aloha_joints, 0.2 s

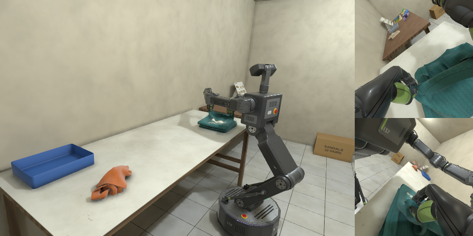R joints 57 59 -57 103 130 -72 -70, 385 -152 937, -8 39 -92, -21 90 39, 1, tips 15 45 122, 20 62 126, 4 61 125, -13 56 122, -28 57 109. L joints 88 1 -83 49 97 -63 -24, 594 -89 940, -2 6 -100, -37 93 6, 0, tips 15 -46 121, 19 -61 125, 3 -59 125, -13 -54 121, -27 -56 109. Torso joints 373. Base. Camera -804 1565 1438, 73 -63 -27, -64 -76 5
[1.541, 0.019, -1.450, 0.851, 1.687, -1.093, -0.416, 0.00, 0.015, -0.046, 0.121, 0.019, -0.061, 0.125, 0.003, -0.059, 0.125, -0.013, -0.054, 0.121, -0.027, -0.056, 0.109, 0.993, 1.028, -0.989, 1.806, 2.268, -1.254, -1.222, 0.02, 0.015, 0.045, 0.122, 0.020, 0.062, 0.126, 0.004, 0.061, 0.125, -0.013, 0.056, 0.122, -0.028, 0.057, 0.109, 0.373, 0.000, 0.000, 0.000]

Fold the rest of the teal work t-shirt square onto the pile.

[1.515, -0.060, -1.454, 0.733, 1.688, -1.078, -0.466, 0.00, 0.019, -0.068, 0.109, 0.020, -0.041, 0.118, 0.005, -0.051, 0.122, -0.013, -0.055, 0.122, -0.027, -0.057, 0.109, 0.969, 1.045, -1.011, 1.754, 2.290, -1.268, -1.311, 0.00, 0.019, 0.068, 0.109, 0.020, 0.042, 0.118, 0.004, 0.054, 0.121, -0.013, 0.056, 0.122, -0.027, 0.058, 0.109, 0.374, 0.000, 0.000, 0.000]
